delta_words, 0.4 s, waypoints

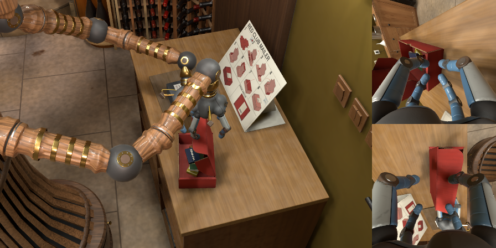R 79 1292 1070, 4 100 0, -73 3 69, 103, tips 0 -62 178, 61 0 179, 0 61 179, -62 0 179. L 6 1462 1197, 3 69 -73, -74 50 45, 40, tips 0 30 179, 30 0 179, 0 -30 179, -30 0 178. Base. Camera 2329, 0 77 64, 100 0 0

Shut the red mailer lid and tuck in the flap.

R left 29 down 34 tipaway 0 open 1t500500501i501500500m499501500r500500500 L left 1 down 11 away 1 tipaway 2 tipright 1 open 2t500500500i482520491m500498501r500500500 B500500500
